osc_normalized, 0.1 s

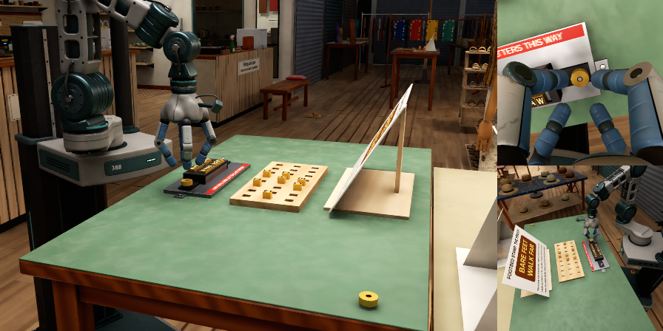R 410 32 83, 0 0 -100, -56 -83 0, 43, tips 0 -31 157, 31 0 158, 0 31 158, -30 0 157. Base. Camera 1359 -717 400, -68 69 -27, 71 70 0

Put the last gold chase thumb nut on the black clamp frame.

[0.000, 0.000, 0.000, 0.000, 0.000, 0.000, 0.47, 0.000, 0.000, 0.000, 0.000, 0.000, 0.000, 0.000, 0.000, 0.000, 0.000, 0.000, 0.000, -0.050, 0.000, -0.024]
